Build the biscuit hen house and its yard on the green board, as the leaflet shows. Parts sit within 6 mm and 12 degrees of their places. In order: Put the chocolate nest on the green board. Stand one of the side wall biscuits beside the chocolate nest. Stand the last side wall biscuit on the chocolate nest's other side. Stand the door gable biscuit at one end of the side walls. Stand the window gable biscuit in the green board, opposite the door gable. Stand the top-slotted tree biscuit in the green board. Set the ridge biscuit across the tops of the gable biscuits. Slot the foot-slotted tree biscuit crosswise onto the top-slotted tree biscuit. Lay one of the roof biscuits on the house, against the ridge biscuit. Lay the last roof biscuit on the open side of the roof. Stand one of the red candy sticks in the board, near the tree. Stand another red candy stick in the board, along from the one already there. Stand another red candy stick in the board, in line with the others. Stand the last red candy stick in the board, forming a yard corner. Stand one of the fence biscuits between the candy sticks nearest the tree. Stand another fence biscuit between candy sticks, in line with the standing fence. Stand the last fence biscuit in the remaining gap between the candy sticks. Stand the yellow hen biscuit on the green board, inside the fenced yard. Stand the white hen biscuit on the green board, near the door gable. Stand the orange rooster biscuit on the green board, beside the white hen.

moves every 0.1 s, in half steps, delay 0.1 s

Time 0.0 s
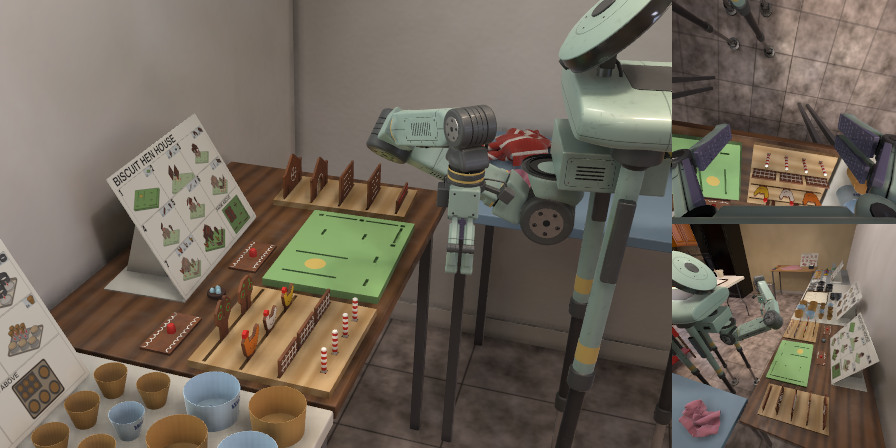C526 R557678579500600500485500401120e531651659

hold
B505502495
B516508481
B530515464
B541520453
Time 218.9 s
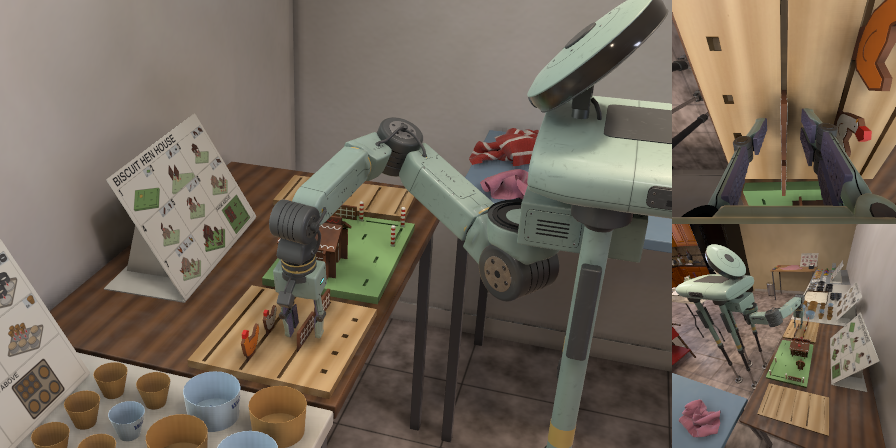C526 R486719583506598517406500533045e531653649

R500502500
hold
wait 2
R500500500500500500497
R500498500500500500494
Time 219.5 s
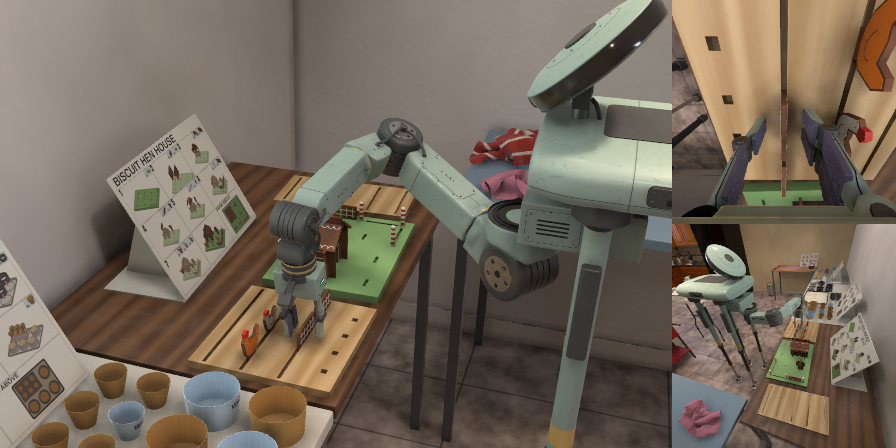C526 R486720583506598517406500533045e531654649

hold
R500498500500500500497
hold
R500500500500500500497
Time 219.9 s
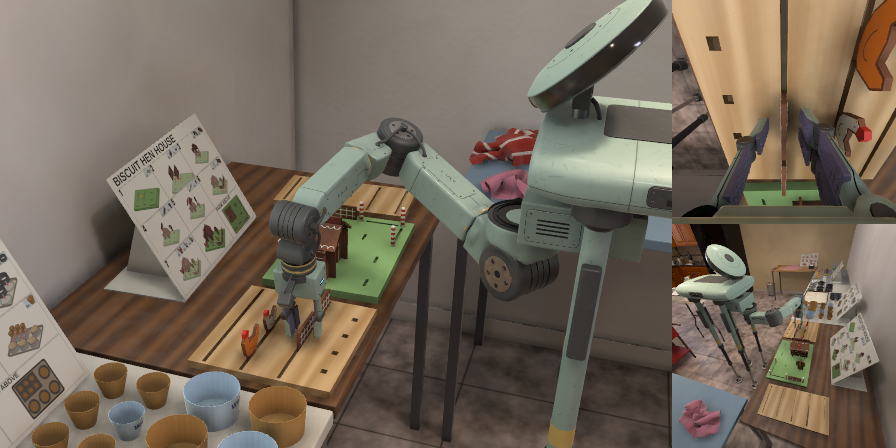C526 R486719583506598517406500533036e531653649

R500502500
hold
R500502500
hold
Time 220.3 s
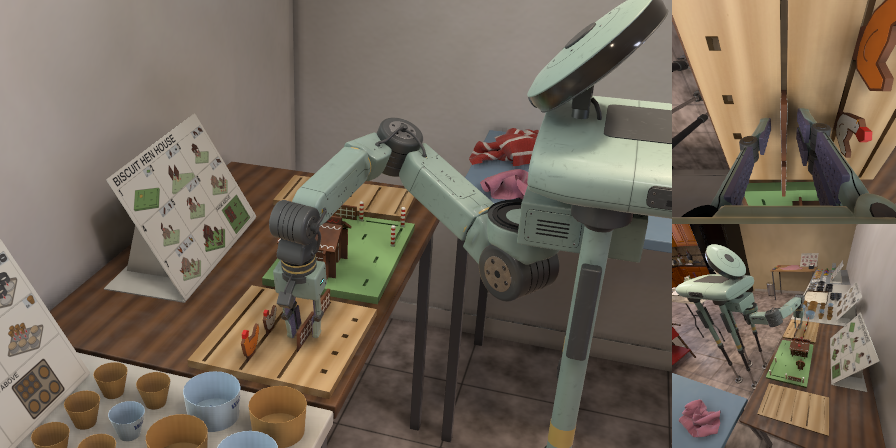C526 R486720583506598517406500533033e531654649

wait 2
R500498500500500500503
R500498500500500500506
R500498500
R500498500500500500503
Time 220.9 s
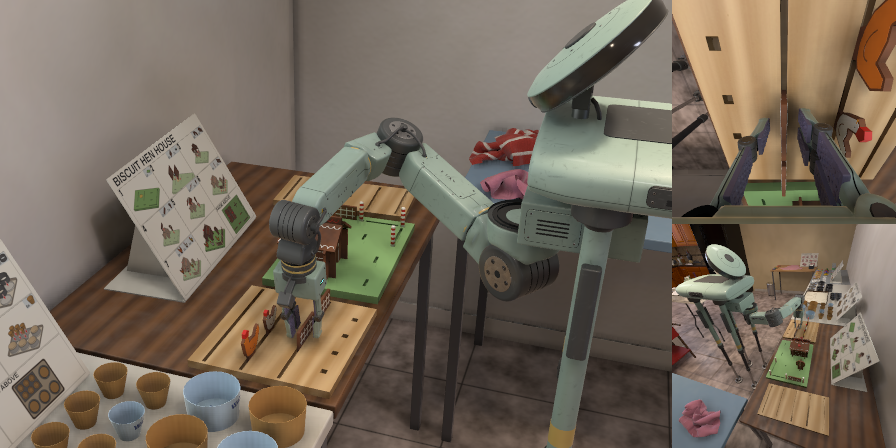C526 R486719583506598517406500533039e531654649

hold
R500500500500500500503
R500502500
R500504500
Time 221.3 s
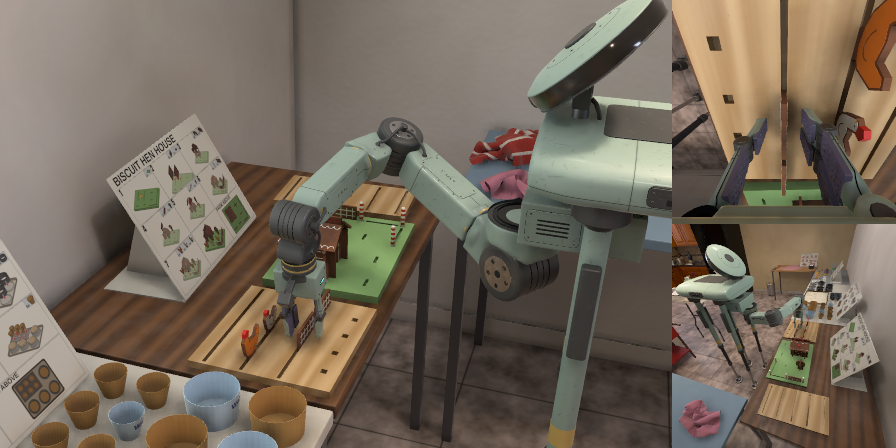C526 R486719583506598517406500533045e531653649

hold
hold
hold
R500498500500500500497
R500498500500500500494
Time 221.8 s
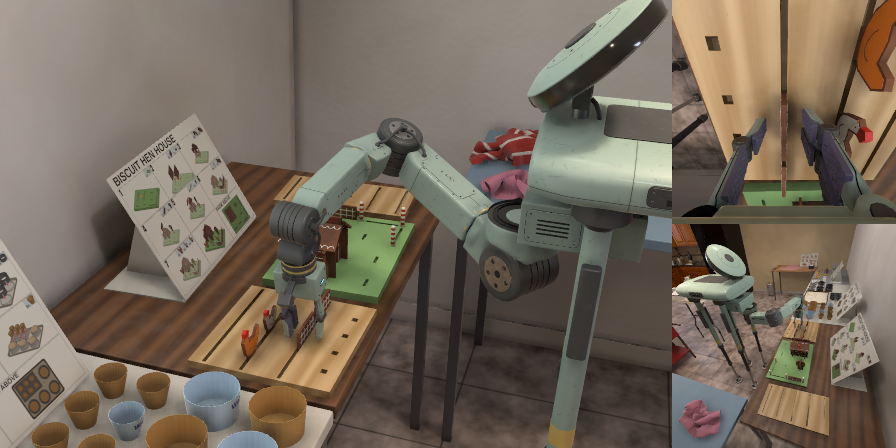C526 R486720583506598517406500533045e531654649

R500498500
R500498500500500500497
hold
R500500500500500500497
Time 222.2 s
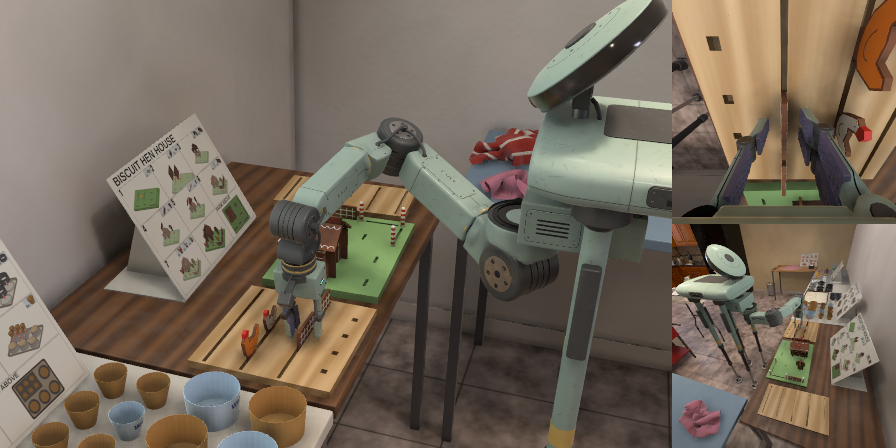C526 R486719583506598517406500533036e531653649

R500502500
R500504500
hold
hold
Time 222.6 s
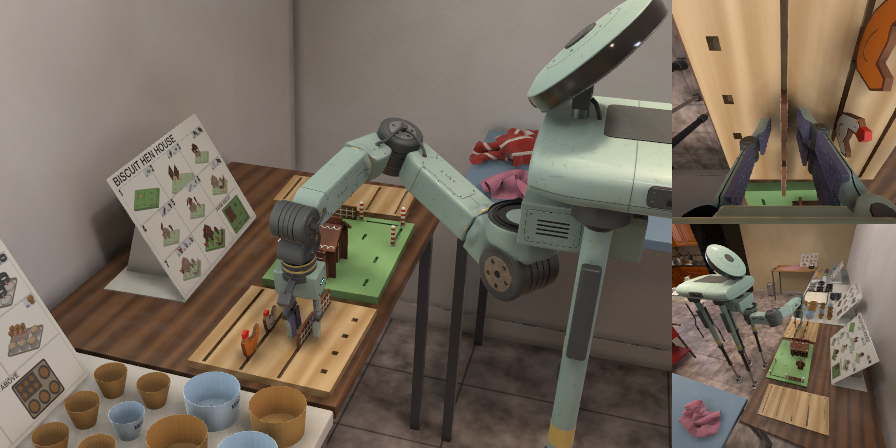C526 R486720583506598517406500533033e531654649

hold
R500500500500500500475
hold
hold
hold
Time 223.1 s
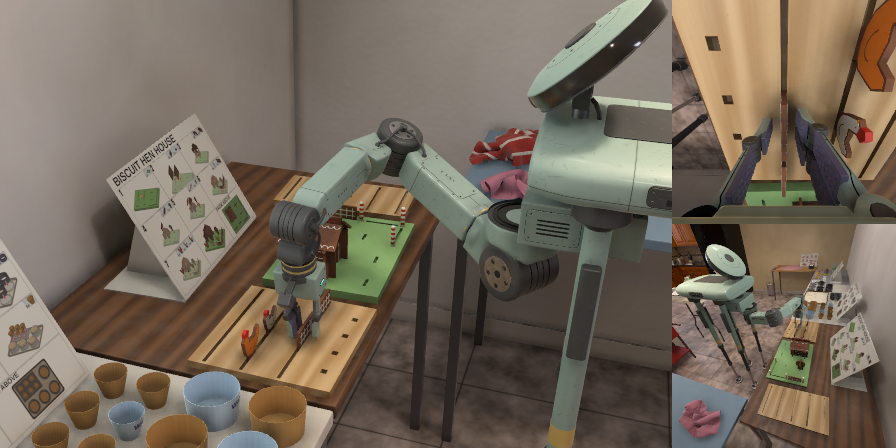C526 R486720583506598517406500533022e531654649

hold
hold
hold
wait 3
R500478500
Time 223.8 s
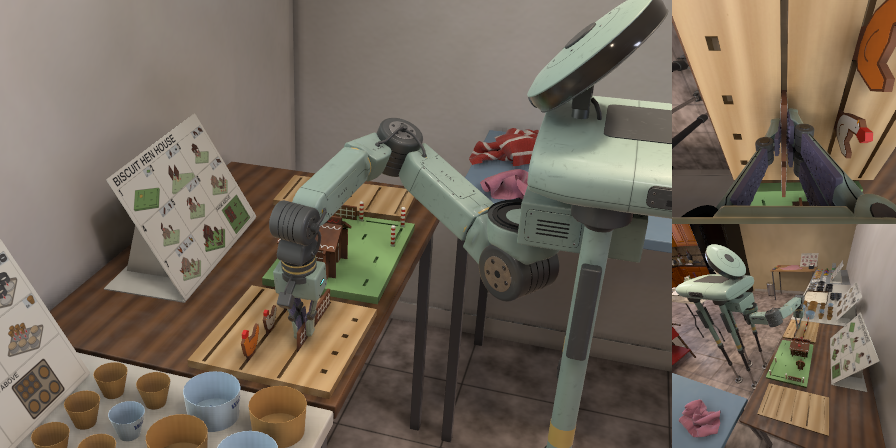C526 R486720583506598517406500533006e531654649

R500454502
R503428508
R510412517
R520412533
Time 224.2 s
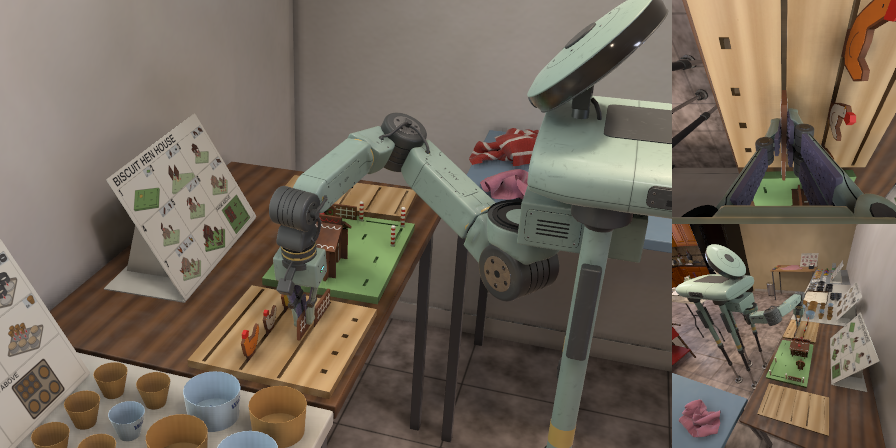C526 R487708584505598517405500533006e535648649

R531420548500504498500
R534442554500518498500
R532464552502530498500
R535480559502536498500
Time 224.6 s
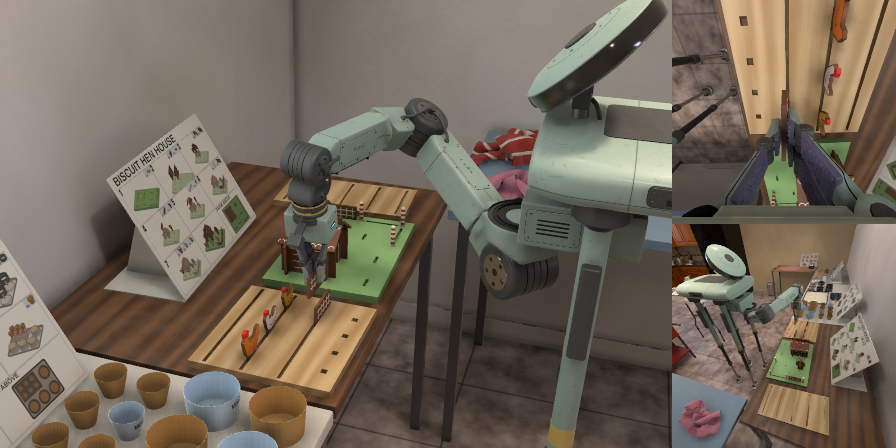C526 R493693594507599516409500541006e547643654

R542488569502536498500
R551492582502536498500
R554496591502536496500
R551498595500536496500
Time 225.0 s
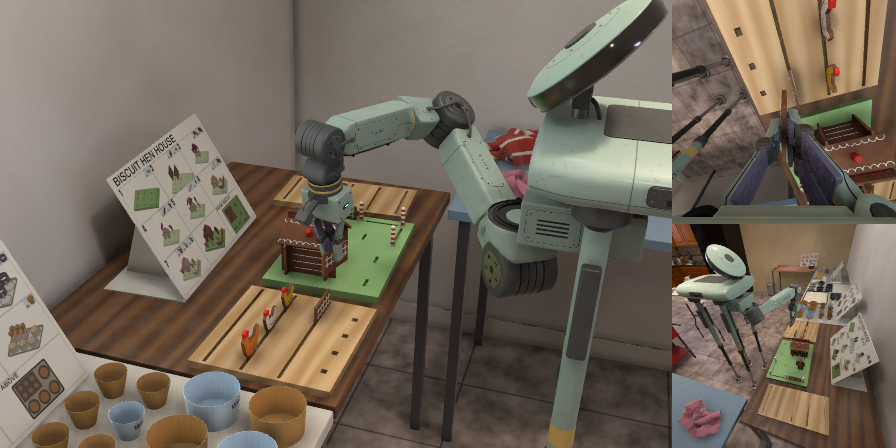C526 R503690610512598514423500564006e565643661

R547498594500536498500
R543498596502536498500
R541498597502536498500e581504510
R539498599502536496500e570510508
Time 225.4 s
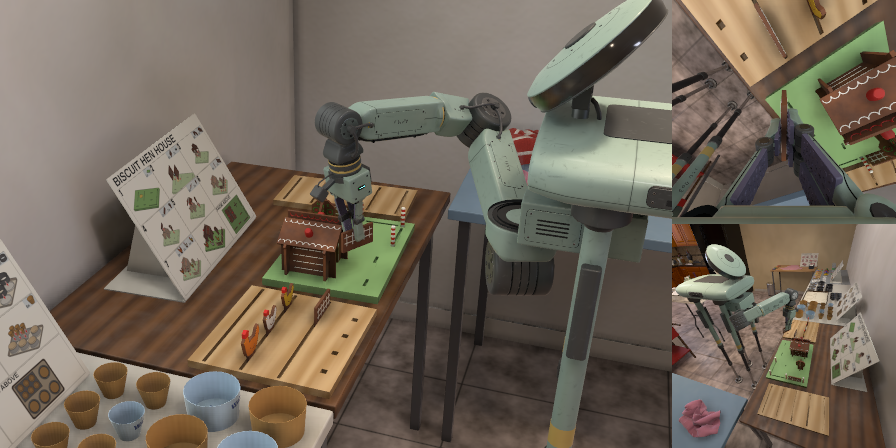C526 R512690628516598511441500580006e580646665

R534496601502536496500e557524511
R530498602502534498500e547524508
R526498604502534498500
R524498604500536498500
